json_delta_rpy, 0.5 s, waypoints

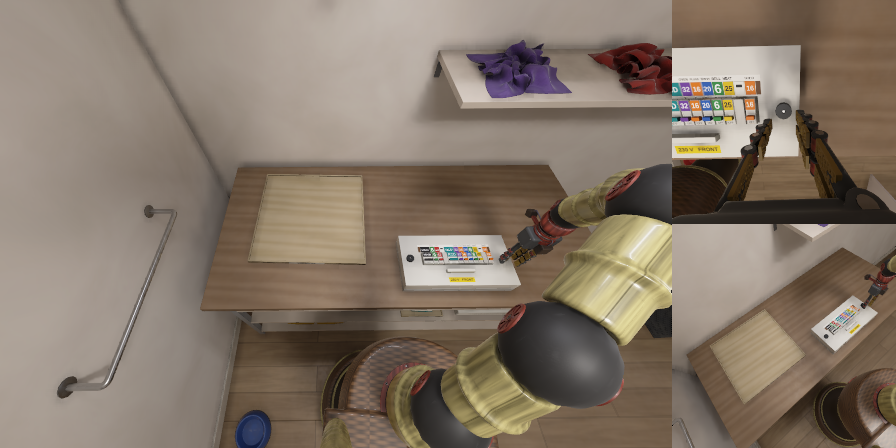R 490 -389 922, 0 0 -100, 11 -99 0, 39. Base. Camera 50 191 1759, 54 5 -84, 8 -100 0

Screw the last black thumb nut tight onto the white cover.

{"arm": {"position": {"x": -103.8, "y": -8.1, "z": 81.0}, "rotation": {"roll": 0.0, "pitch": 0.0, "yaw": -0.2}}, "base": {"forward": -0.1, "left": 0.0, "turn_left": 0.0}}
